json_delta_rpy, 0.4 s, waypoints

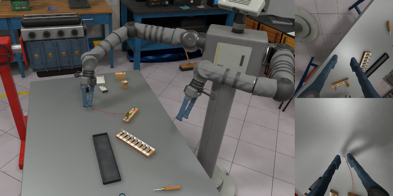R 424 -725 29, 35 7 -93, -94 8 -34, 22. L 451 -170 123, 25 -22 -94, 89 -33 32, 46. Camera 1464 -39 878, -80 -25 -55, -33 94 4

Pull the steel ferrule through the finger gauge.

{"right": {"position": {"x": -26.2, "y": -17.8, "z": 65.9}, "rotation": {"roll": -5.1, "pitch": 1.8, "yaw": -1.9}}, "left": {"position": {"x": -0.1, "y": 0.1, "z": 0.1}}}
